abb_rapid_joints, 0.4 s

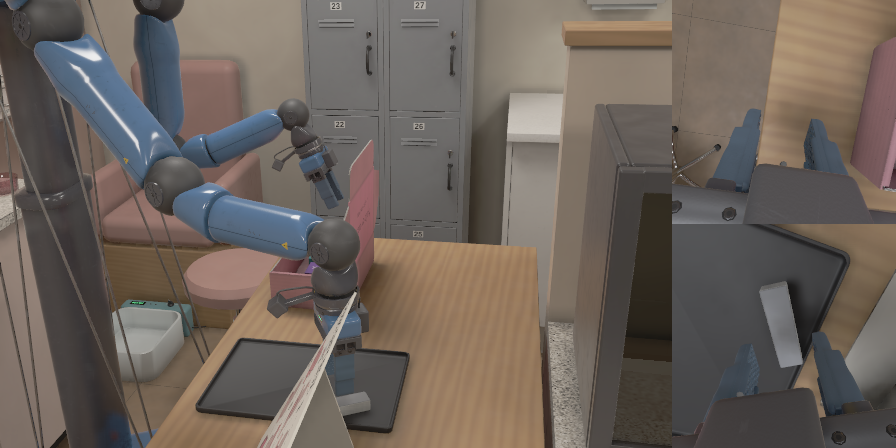R joints 22 40 50 0 -91 -50, 619 -431 71, 0 0 -100, 48 -88 0, 48. L joints 8 -9 122 4 -89 -8, 455 252 103, 41 -1 -91, -2 -100 0, 40. Torso joints 796. Base. Camera 857 -1396 730, -22 90 -38, 97 22 -3
T_ROB_R: MoveAbsJ [21.9,40.4,50.1,0.2,-90.7,-50.4], vmax, fine, tool0;
T_ROB_R: g_MoveTo 48.2;
T_ROB_L: MoveAbsJ [7.6,-8.9,122.0,3.6,-89.3,-8.1], vmax, fine, tool0;
T_ROB_L: g_MoveTo 39.8;
Set_torso [796.3];
Set_base [0.0,0.0,0.0];

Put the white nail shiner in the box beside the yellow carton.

T_ROB_R: MoveAbsJ [21.6,42.3,39.2,0.2,-81.8,-51.5], vmax, fine, tool0;
Set_base [-0.1,0.1,0.0];
